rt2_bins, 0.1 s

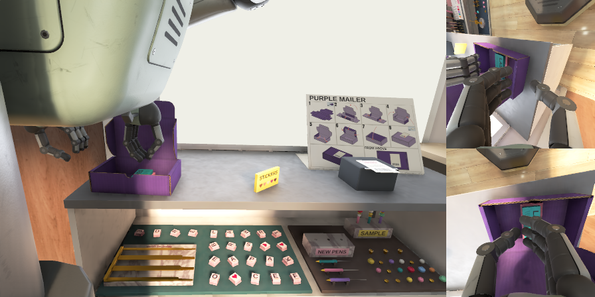R 477 19 823, 1 0 -100, 7 100 0, 1, tips 0 -9 145, 23 8 146, 0 9 147, -23 10 147. L 465 211 831, 0 -60 -80, -1 80 -60, 31, tips 0 25 145, 23 -23 146, 0 -23 146, -23 -23 146. Base. Camera -163 -166 1029, 96 -4 -28, -4 -100 4

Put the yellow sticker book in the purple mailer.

0 125 107 131 128 128 120 198 128 127 128 128 130 128 128 129 128 128 129 128 128 128 128 128 128 128 192 128 128 128 128 128 128 128 128 128 128 128 128 128 128 128
